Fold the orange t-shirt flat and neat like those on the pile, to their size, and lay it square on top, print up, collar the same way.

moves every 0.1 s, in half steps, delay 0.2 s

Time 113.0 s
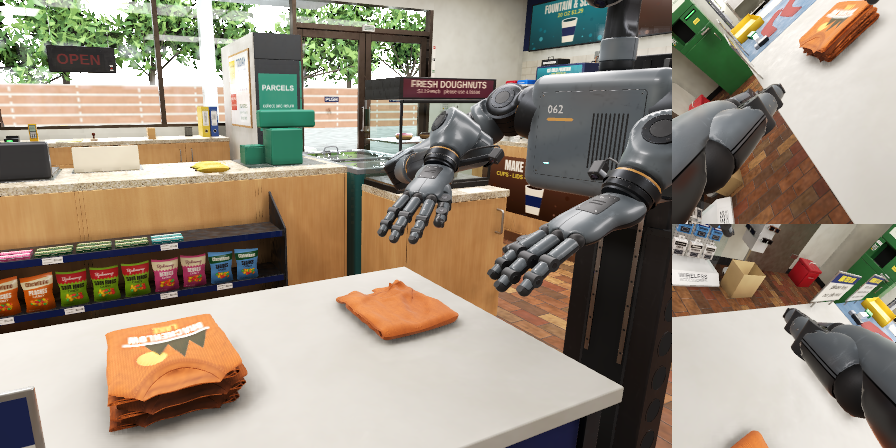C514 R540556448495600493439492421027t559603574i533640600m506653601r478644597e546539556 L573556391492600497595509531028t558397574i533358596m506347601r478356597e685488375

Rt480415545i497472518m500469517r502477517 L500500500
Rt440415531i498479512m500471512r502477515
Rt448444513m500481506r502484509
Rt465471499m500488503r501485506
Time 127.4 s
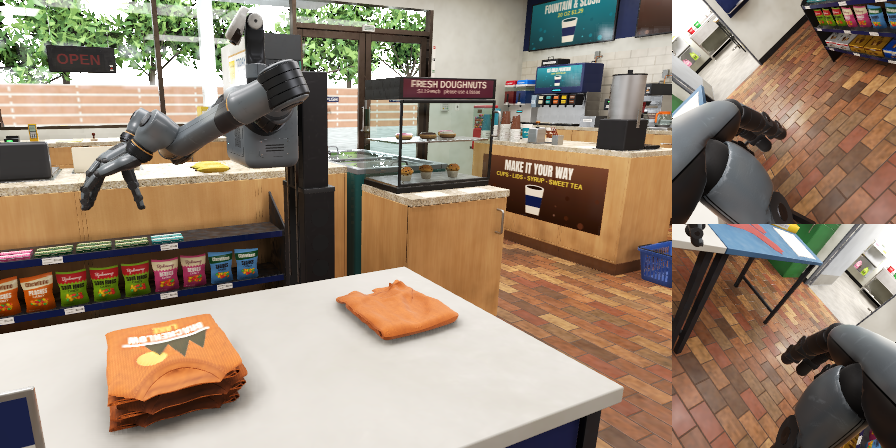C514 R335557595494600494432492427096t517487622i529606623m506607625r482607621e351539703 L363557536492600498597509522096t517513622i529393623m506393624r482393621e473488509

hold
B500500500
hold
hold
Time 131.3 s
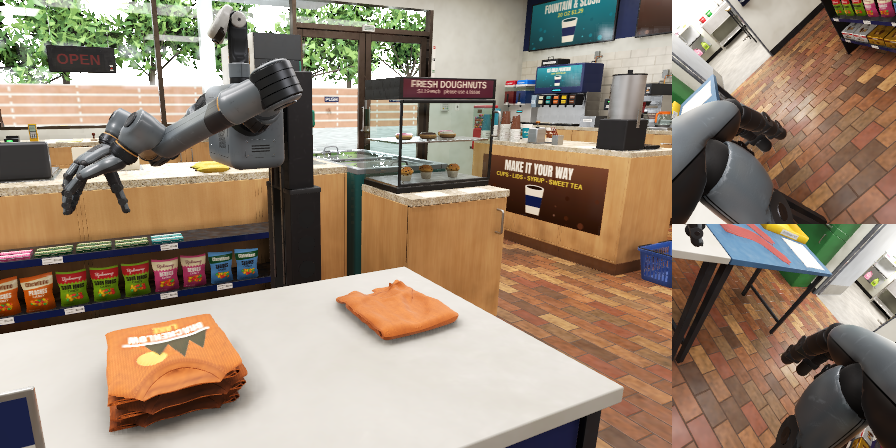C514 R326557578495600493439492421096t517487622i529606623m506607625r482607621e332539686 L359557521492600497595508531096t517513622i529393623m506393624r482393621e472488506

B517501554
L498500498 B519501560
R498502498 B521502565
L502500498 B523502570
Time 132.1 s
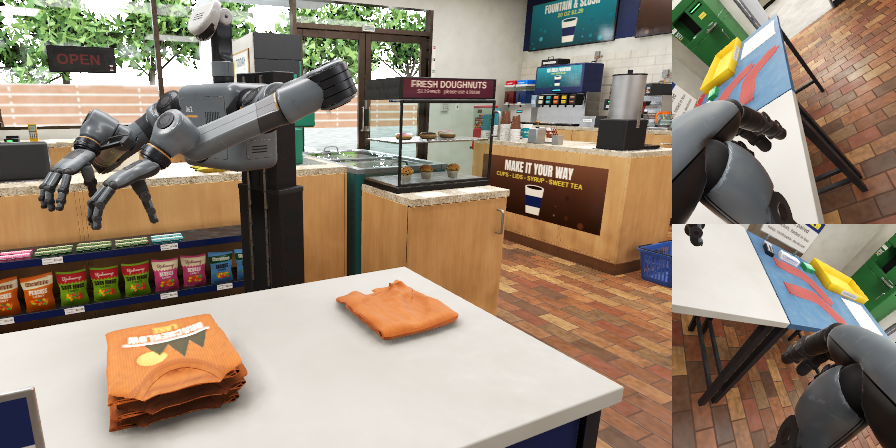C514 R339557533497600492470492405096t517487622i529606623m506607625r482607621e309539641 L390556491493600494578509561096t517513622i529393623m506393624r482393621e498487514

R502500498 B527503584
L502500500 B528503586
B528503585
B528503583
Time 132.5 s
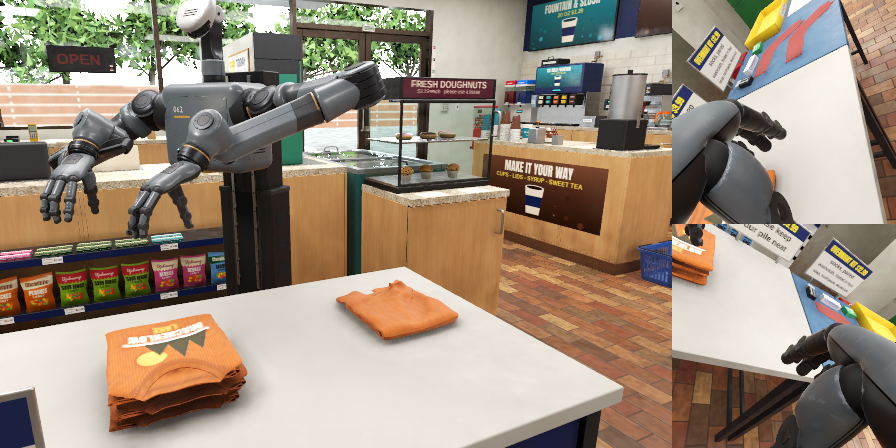C514 R358557504500600492494492401096t517487622i529606623m506607625r482607621e301539603 L417556477495600493561509579096t517513622i529393623m506393624r482393621e516487525

B528503584
B528503583
B527503581
B527503579
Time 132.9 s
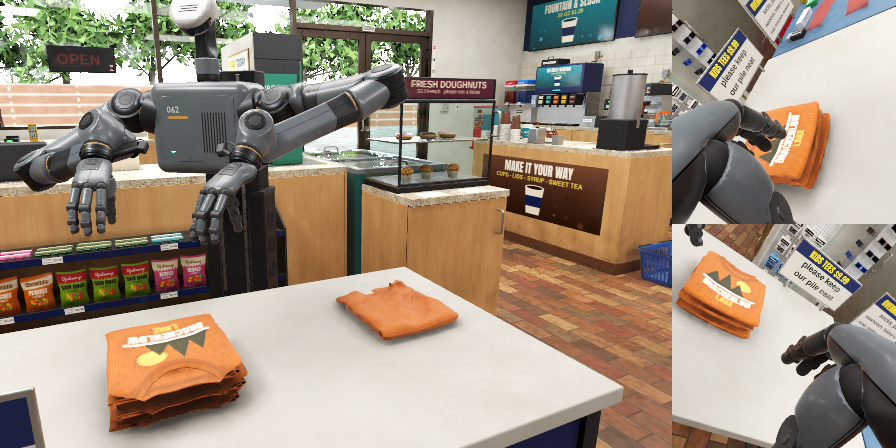C514 R387557478502600492523492403096t517487622i529606623m506607625r482607621e306539551 L451556469497600492535509593096t517513622i529393623m506393624r482393621e534487546

B526502576
B525502573
B523502571
B522502569
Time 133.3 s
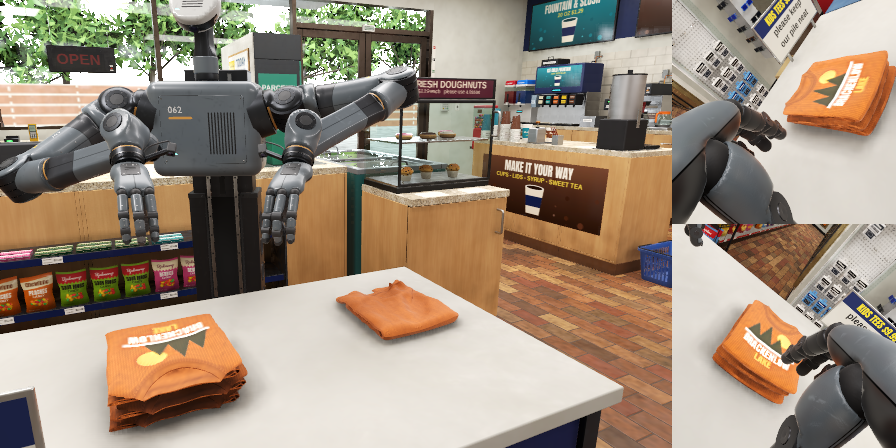C514 R412557465503600493543492410096t517487622i529606623m506607625r482607621e316539523 L477556469499600491516509598096t517513622i529393623m506393624r482393621e541487559

R500498502 B521502564
B519502558
B517502553
L498498500 B516502547
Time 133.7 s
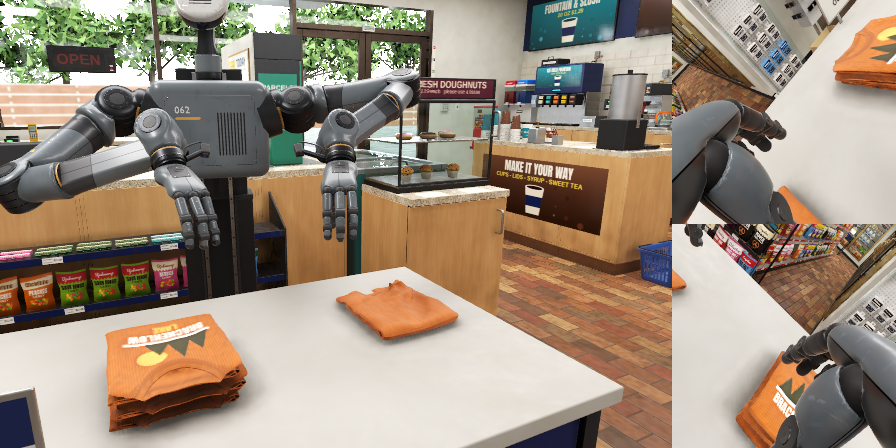C514 R438556458505600493560492420096t517487622i529606623m506607625r482607621e333539494 L501556475501600491495509600096t517513622i529393623m506393624r482393621e545487577

B514502542
R498500500 L498500500 B512501535
B510501530
B508501525
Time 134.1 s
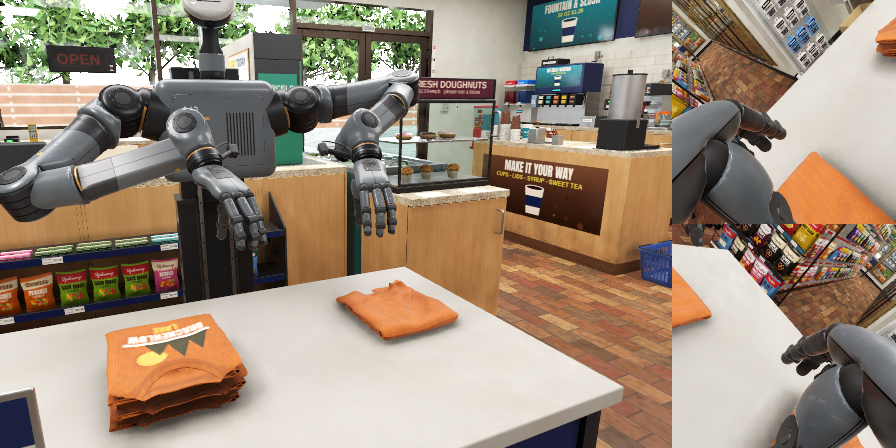C514 R458557455506600494571492430096t517487622i529606623m506607625r482607621e351539473 L518556482502600492480509598096t517513622i529393623m506393624r482393621e547488591

B505501519
R498500500 L498498500 B503501511
hold
hold
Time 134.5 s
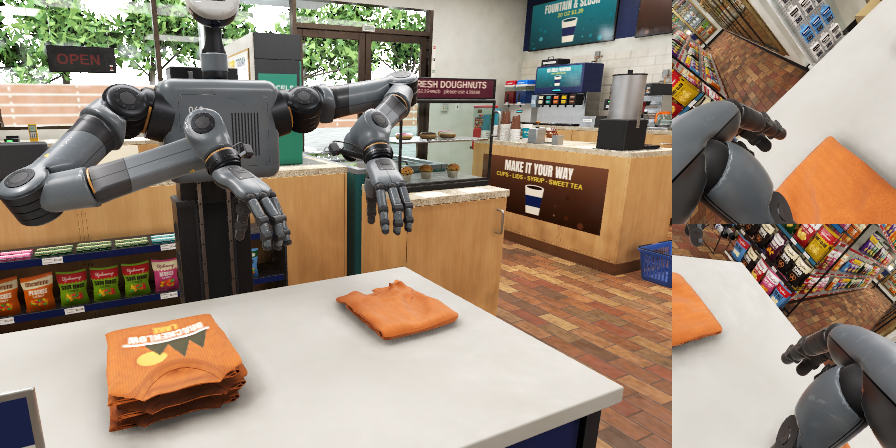C514 R465557455506600494575492434096t517487622i529606623m506607625r482607621e357539468 L524557485502600492475509596096t517513622i529393623m506393624r482393621e547488595

B500500500
hold
hold
hold
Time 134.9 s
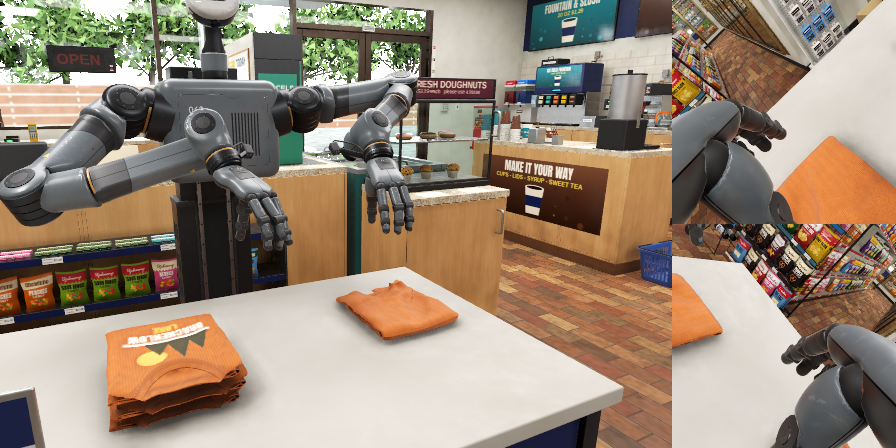C514 R465557455506600494575492434096t517487622i529606623m506607625r482607621e357539468 L524556484503600492475509596096t517513622i529393623m506393624r482393621e547488595

hold
hold
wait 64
R524508499502502500500i500497501r500497500 L511508493502500502500t499497501i500503501m500503500r500503500
R551518499504504501500t500506502i499492502m500498500r501494500 L524518485503500504500t499494502i499506502
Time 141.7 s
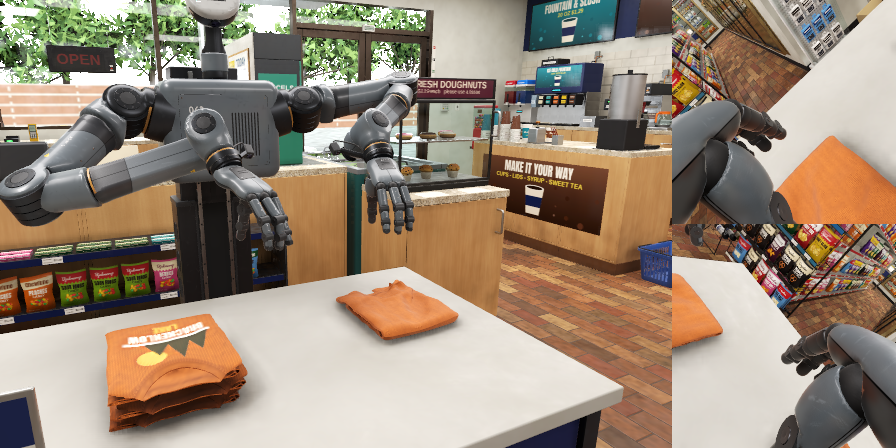C514 R465557455506600494575492434096t517487622i529606623m506607625r482607621e357539468 L524556485502600492475509596096t517513622i529393623m506393624r482393621e547488595

R563522496506504501500t500502501i500495502r500497500 L531522482503502504500t500496501m500505500r500504500
R565522497506504501500t500504501i500495500m500495500r501494500 L531522482503502504500t500496501i499506501m500505500r500504500
R561520498506504501500t500505501 L528520484503500504500t500496500m500505500r500504500
R559520500506504499500i500497500m500494500r501494500 L526520483503500504500t500494501i500501500m500501500r501506500
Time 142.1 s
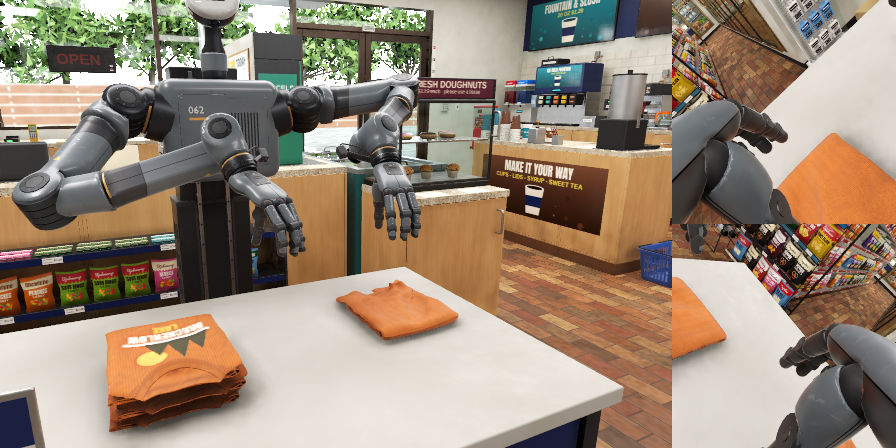C514 R474560455506600497574494432096t517490623i528600625m506606625r482602621e366541466 L528559482500600494475506597095t517509623i529398625m506396624r482397621e548490593

R559520498506504499500i500497500r500496500 L528520484503500504500t500483502i500507501m500504500r500505500
R559522496504504499500t500504500i500495500m500494500r500495500 L529520482503502504500t500496500i500504500m500505500
R561522496504504501500t500507500 L531520482501502504500t500499499m500505500r500504500
R561522498506504501500i500496500m500495500r501494500 L528520484501500504500t500502499i500500499m500505500r500504500
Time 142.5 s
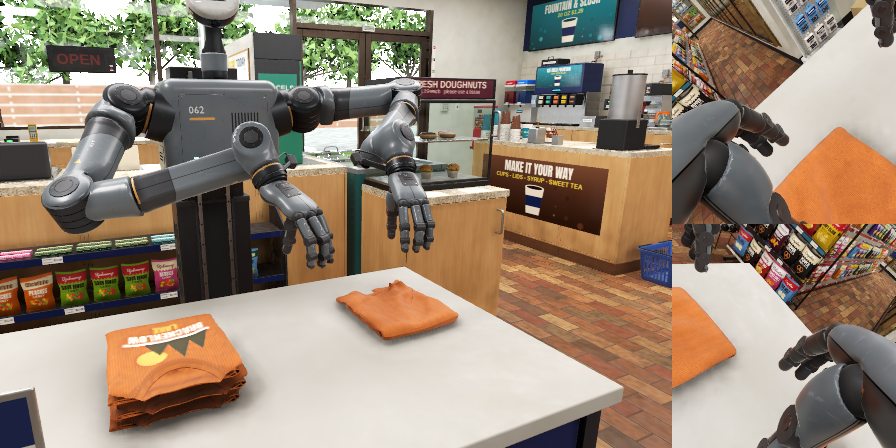C514 R487564454505600502571498430087t517495624i528596625m506600625r483596621e380543466 L534564478496600497476502597082t517501624i528403625m506400624r483403621e549493590

R559518500506504499500t499505499i500496500m500495500 L528520484503500504500t500498499i500502499m500505500r500504500
R559520498504504499500t499502499i500495500m500495500r501494500 L528520484503500504500t500496500i500503500m500505500r500505500
R559522498504504499500t500503500i500496500m500495500 L527520481503500504500t500496500i500504500m500505500r500505500
R561522498506504499500t500504500i500496500m500495500r500495500e553488509 L529520482503502504500t500495500i500505500m500505500r500505500
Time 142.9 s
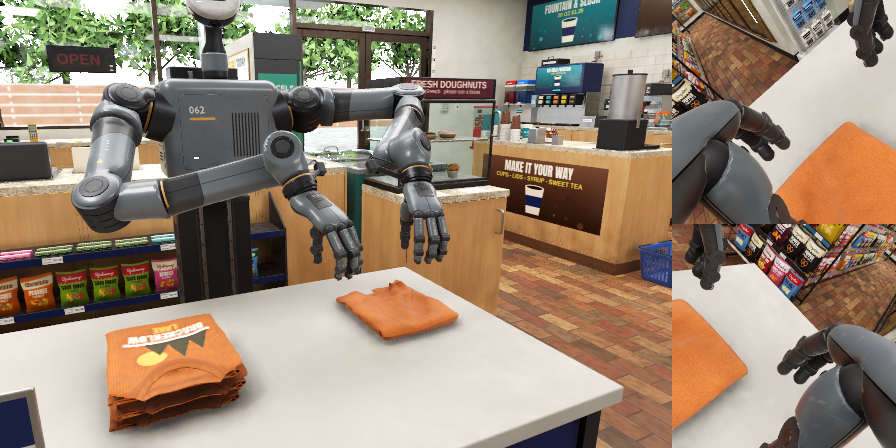C514 R502570454504600506569502428072t517503624i527590625m506593625r484589621e395542468 L541569474492600499477499597072t517497624i528408625m506408624r483408621e550497585

R559522498506504499500t500505500i500495500m500495500 L528520484503502504500m500505500r500505500
R559520498504504499500m500495500r500495500 L528520484503500504500t500496500i500504500m500505500r500505500
R561520498504504501500t500504500i500495500m500495500r500496500 L528520484504500503500t500496500i500505500m500505500r500505500
R557522497506504501500t500504500i500495500m500495500r500495500 L526522483504500503500t500496500i500505500m500505500r500505500
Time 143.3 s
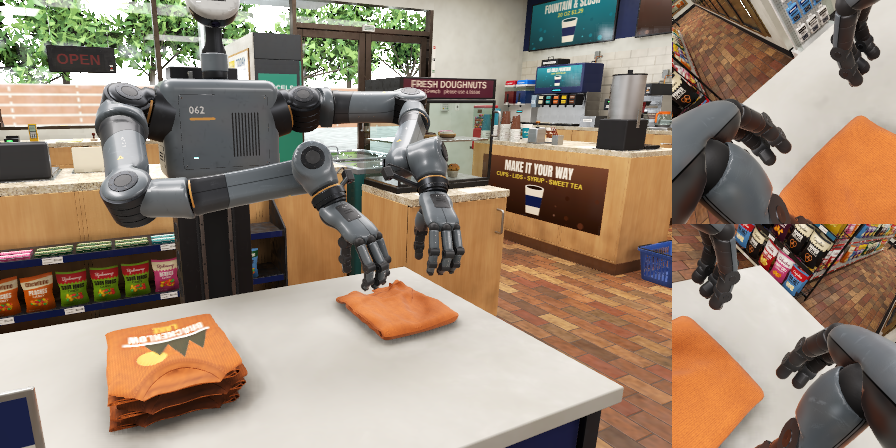C514 R515575453505599511567505426062t517507624i527584625m506587625r484584621e407540470 L547573470489599502478495597062t517492624i527413625m506414624r484415621e551501580

R537528493506502501500t500504500i500495500m500495500 L520528485504500503500t500496500i500505500m500505500r500505500
R518534486504500501500t500504500i500495500m500495500r500496500 L512534483504500503500t500496500i500505500m500505500r500505500
R506536483504500501500t500504500m500495500 L506536485504500503500t500496500i500505500m500504500
R504538484504502501500t500504500i500496500m500495500r500496500 L504538484506500503500t500496500i500505500m500505500r500504500
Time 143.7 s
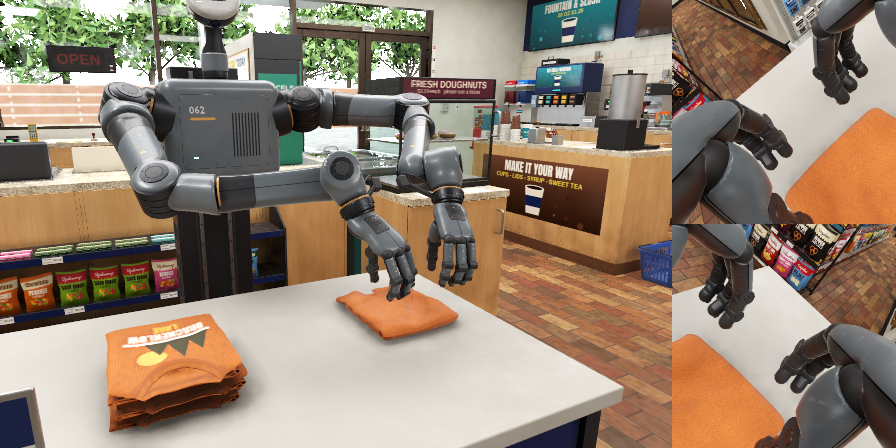C514 R525579452503599514565509425053t517511624i526579625m506581625r485579621e416537474 L552578467486599505478492597053t517488624i527418625m506420624r484420621e551504575

R508538487506500501500t500504500m500496500 L506538485506500503500t500496500i500505500
R508536487506500503500t500504500 L508534487504500503500t500496500e496516471
R505522491t500504500i500497500 L505522493502500500500t500495500i500503500m500501500e498504482
Rt500508499i500495499m500497499 Lt500499500i500501500e499500494
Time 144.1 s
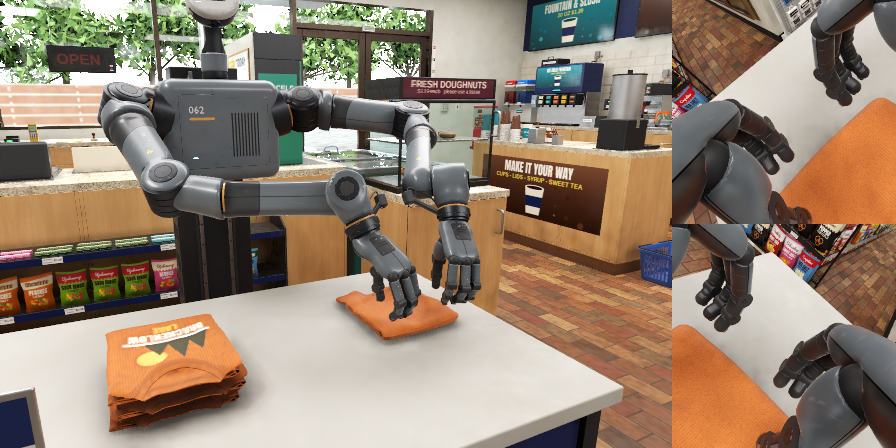C514 R526587449502598518565512425043t517516624i526574625m506575625r485575621e419537476 L553586464484598509478488597042t517483624i526424625m506425624r485425621e550509569

Rt500501500i500499500m500499500
Ri500502500 Lt500501500
Rm500501500
hold
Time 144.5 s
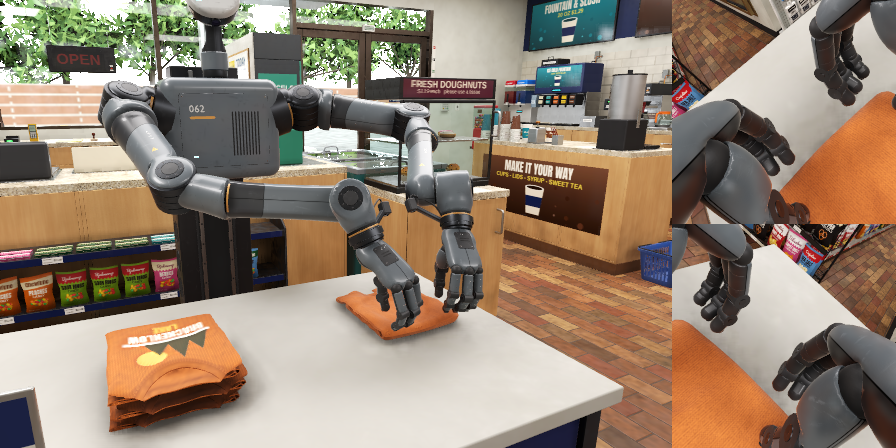C514 R527590448501598519565514425034t517521623i526571624m506573624r485575621e421536477 L554589463484598510478487597038t517481624i526427625m506426624r485425621e550510567

Ri500501500 L502498498
hold
L500498500
hold
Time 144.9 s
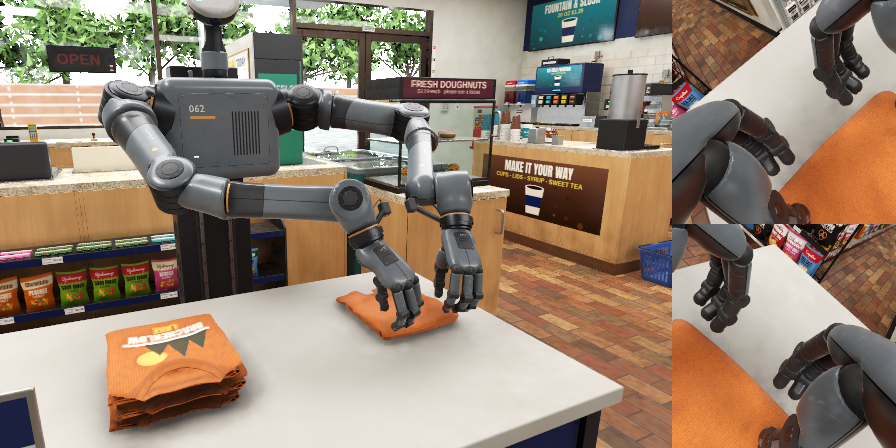C514 R527590448501598519565514425038t517520624i526574625m506574624r485575621e421536477 L554589463484598510478487597038t517481624i526427625m506426624r485425621e550510567

hold
R500506498i500501500m500501500 L500506498i500499500m500499500
R503512496t500499500m500502500r500501500 L501512496t500501500i500498500m500498500r500499500
R503516494i500501500 L501516496
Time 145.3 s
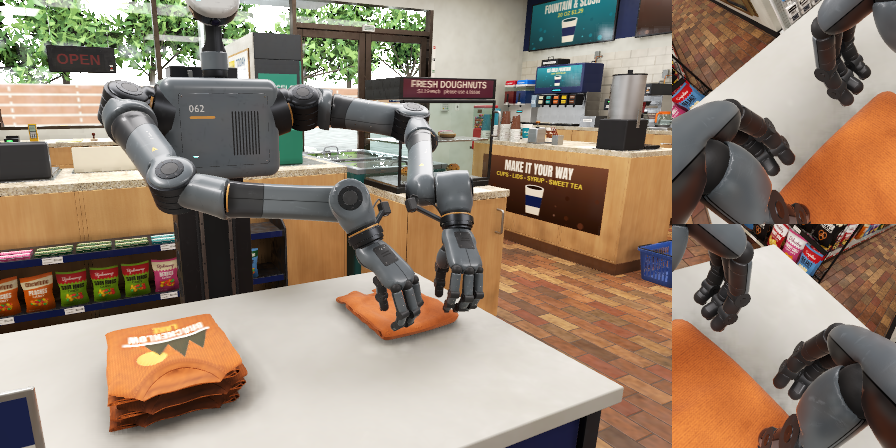C514 R527590448502598519565514425038t517519624i526574625m506574624r485575621e421536477 L554589463484598510478487597038t517481624i526427625m506426624r485425621e550510567

R503516494t500498500i500501500 L501516496t500502500i500498500
R503514494i500501500r500501500 L500516498t500501500i500499500r500499500
R503514496 L500514498
R501514496 L500514498
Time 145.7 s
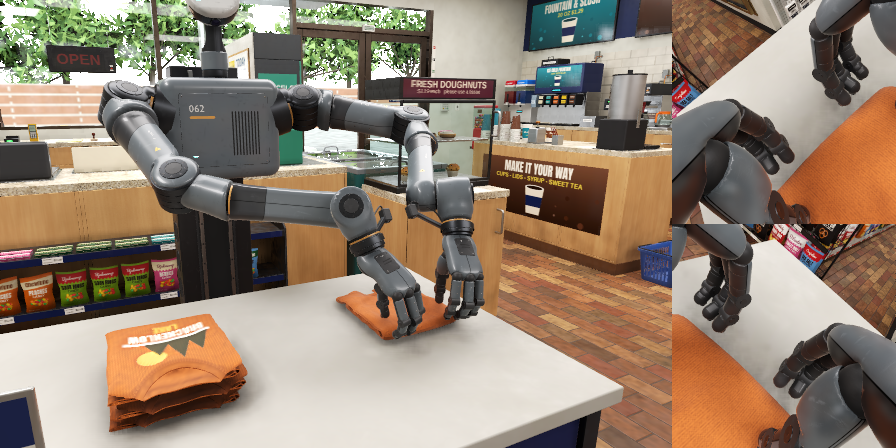C514 R527594447501598519565514425041t517518624i526575625m506576624r485576621e422536479 L554593462484598510478487597041t517482624i526424625m506424624r485424621e549511565

R500514498 L500514500
R500514500 L500514500
R500512500 L500512500
R500512500 L500512500
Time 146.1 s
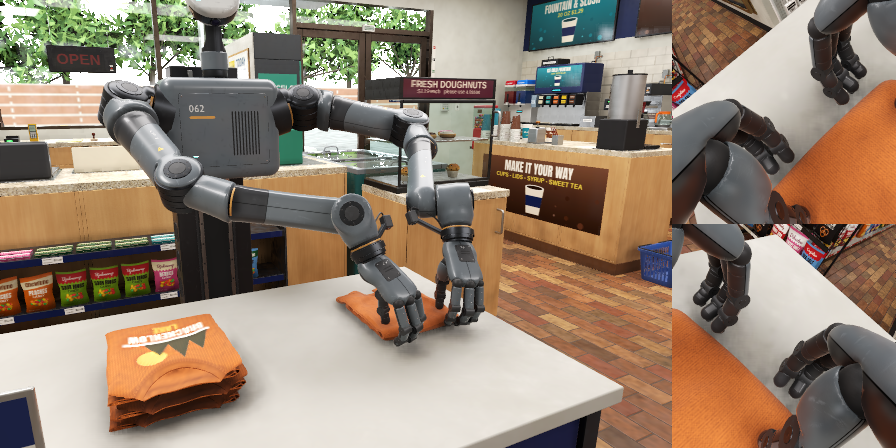C514 R528597446501598519565514425042t517518624i526576625m506576624r485576621e424536480 L554596462484598510478487597041t517482624i526424625m506424624r485424621e549514564

R500512500 L500512500
L500510500
R498508502m500501501
Lm500499501
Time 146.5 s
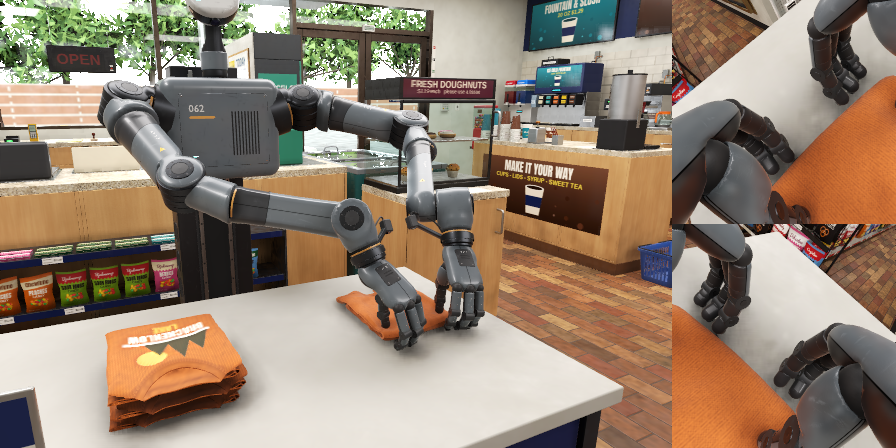C514 R528599446502598519565513425042t517517624i526576625m506575624r485576621e424536481 L554597461484598509478487597041t517483624i526424625m506425624r485424621e548515564

Rm500501501 L500506502
Rt500503500i500498500m500499501r500498500 Lt500499500r500502500
R498506500t500504500m500500501r501494500 Lt500495499i500503499m500501500r501506500
R496506499t500510499i500495499m500498500 L499506504t500490499i500505500m500502500
Rt501517496i499491498m500495499r500495500 L499504504t501483497i499509499m500504499
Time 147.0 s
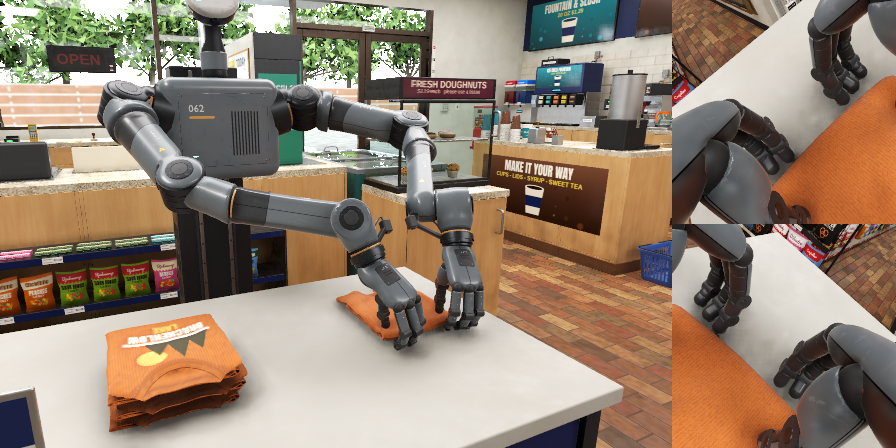C514 R528599446502598518565513425041t517518624i526575625m506575624r485575621e424537481 L554597461484598509478487597041t517482624i526424625m506425624r485425621e548515564

R496506501t501519496i499490498m500494499 L501504504t501481496i499510498m500505499r500502500
R498504502500500500500t502524492i499487497m500492498r500497500 Lt503475492i499515496m500509498r500503500
R498504500t502519494i499489498m500493499r500497500 L502502502500500500500t502481494i499512497m500508499r500504500
Rt501512496m500494499r500496500 Lt501489496m500507499r500505500
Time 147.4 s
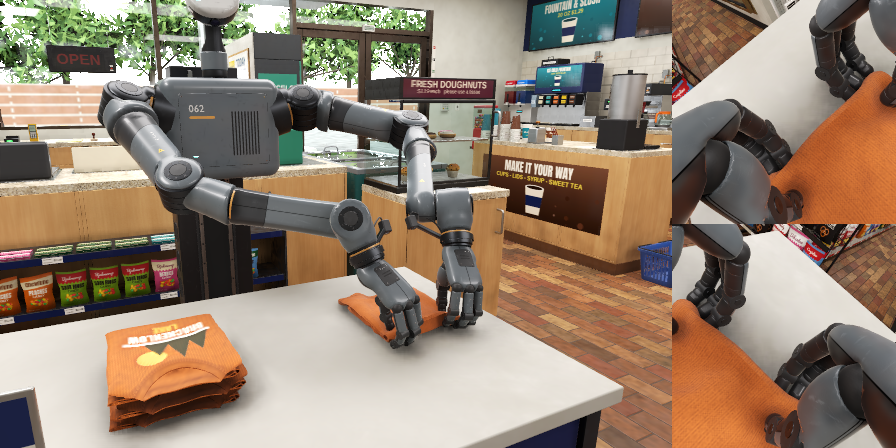C514 R527599447502598519565513425017t518534621i525566623m506570623r485569621e424537481 L555598462484598510478487597017t518466621i525434623m506429623r485431621e548515564

R496502499t501507499i499493499m500495500r500495500 L502502502t500494499r500505500
Rt500506499r500495500 L502502502498500500500t500495499i499507499m500504500r500505500
R496502499498500500500i499492498m500496500r500496500 Lm500504500
Rt500505499m500496500r500496500 Lt500494498i499508498m500505499r500503500
